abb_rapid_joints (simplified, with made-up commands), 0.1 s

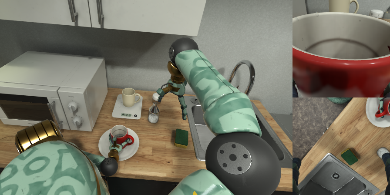R joints 138 14 -104 80 133 -98 -27, 359 0 378, 0 0 -100, 0 100 0, 83, tips 0 -50 96, 0 49 97. L joints 3 38 -51 128 122 102 -4, 313 220 58, 73 66 -17, 67 -75 0, 83, tips 0 50 96, 0 -48 97. Torso joints 458. Camera 47 -200 695, 56 55 -62, 74 -67 7
T_ROB_R: MoveAbsJ [137.8,14.4,-103.6,79.5,132.9,-97.6,-27.5], v10, fine, tool0;
T_ROB_R: g_MoveTo 83.2;
T_ROB_R: Set_thumb [0.0,-49.5,96.4];
T_ROB_R: Set_index [0.0,49.0,96.9];
T_ROB_L: MoveAbsJ [2.5,37.8,-50.8,127.6,121.6,102.5,-4.4], v10, fine, tool0;
T_ROB_L: g_MoveTo 83.2;
T_ROB_L: Set_thumb [0.0,49.8,96.4];
T_ROB_L: Set_index [0.0,-48.4,97.2];
Set_torso [458.2];

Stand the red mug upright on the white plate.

T_ROB_R: MoveAbsJ [137.9,14.5,-103.6,79.5,132.9,-97.7,-27.4], v10, fine, tool0;
T_ROB_L: MoveAbsJ [1.4,36.7,-51.6,128.5,119.4,103.4,-5.2], v50, fine, tool0;
T_ROB_L: Set_thumb [0.0,49.7,96.4];
T_ROB_L: Set_index [0.0,-47.7,97.3];
